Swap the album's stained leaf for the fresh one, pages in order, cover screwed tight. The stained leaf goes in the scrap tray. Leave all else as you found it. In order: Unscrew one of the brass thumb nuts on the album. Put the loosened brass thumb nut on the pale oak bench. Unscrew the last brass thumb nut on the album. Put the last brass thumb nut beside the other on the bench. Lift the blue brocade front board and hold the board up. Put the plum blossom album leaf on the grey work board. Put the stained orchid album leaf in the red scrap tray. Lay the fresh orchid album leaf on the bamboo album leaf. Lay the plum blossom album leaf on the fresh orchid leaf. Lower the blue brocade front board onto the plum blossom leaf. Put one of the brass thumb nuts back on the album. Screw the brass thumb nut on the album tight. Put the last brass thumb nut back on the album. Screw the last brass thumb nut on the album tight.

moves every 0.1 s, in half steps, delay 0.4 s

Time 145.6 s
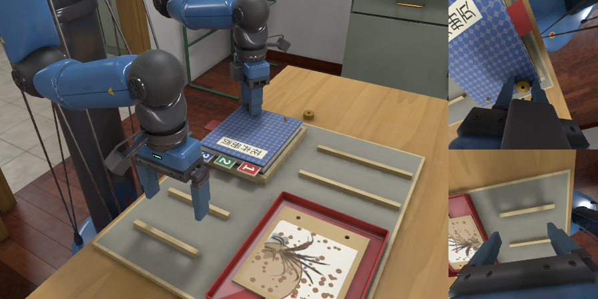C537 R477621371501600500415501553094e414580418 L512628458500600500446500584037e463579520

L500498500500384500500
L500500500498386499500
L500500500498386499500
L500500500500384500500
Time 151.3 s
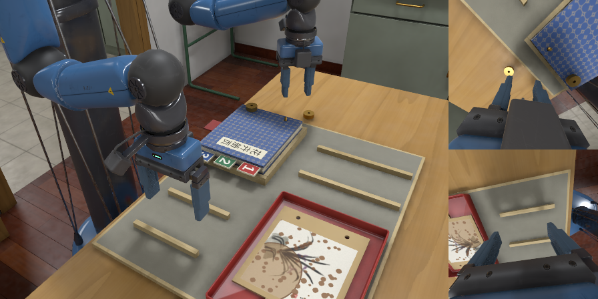C537 R477621371501600500415501553094e414580418 L543623466500600499404500473044e476580507

L502534501500450500500
L500518500500474500500
hold
L498500499500498500500
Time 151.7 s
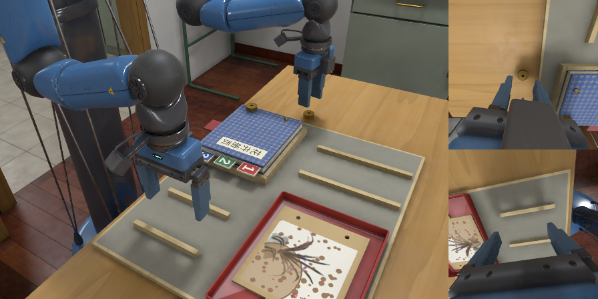C537 R477621371501600500415501553094e414580418 L549631468500600500442500419044e479580506

hold
hold
L500514500
L500526500
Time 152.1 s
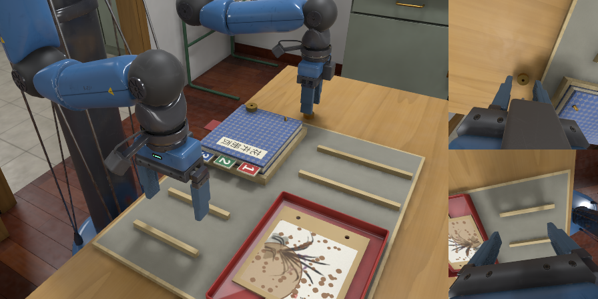C537 R477621371501600500415501553094e414580418 L549633467500600500452500412044e479580506

L500528500
L499524502
L500516500
L500508500
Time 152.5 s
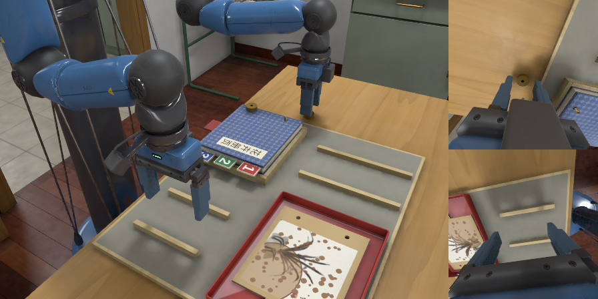C537 R477621371501600500415501553094e414580418 L549636467500600500452500412044e479580506

hold
hold
L500498500500500500475
hold
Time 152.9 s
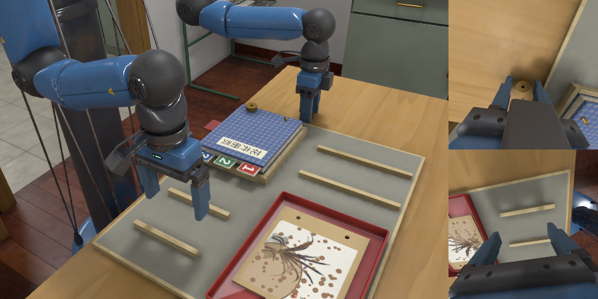C537 R477621371501600500415501553094e414580418 L549640467500600500452500412044e479580506

hold
hold
hold
hold
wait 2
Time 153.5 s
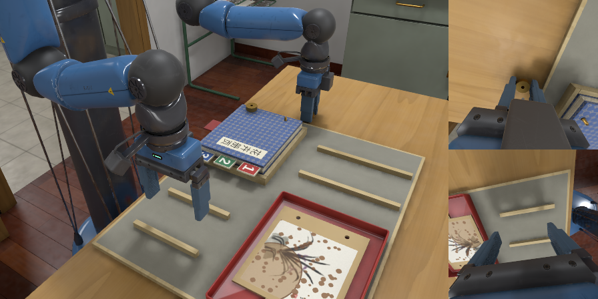C537 R477621371501600500415501553094e414580418 L549640467500600500452500412025e479580506

L500486500500476500500
L500468500500450500500
L500450500500422500500
L498440499500402500500
L493442495500392500500
L490450488500390500500
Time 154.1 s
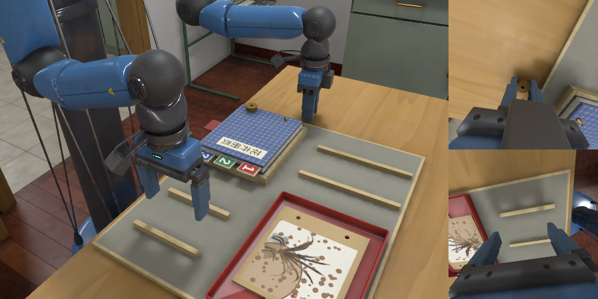C537 R477621371501600500415501553094e414580418 L549637467500600500469500405025e479580506

L481468476500392500500
L470484465499396502500
L464492459499398502500
L462498454500398500500
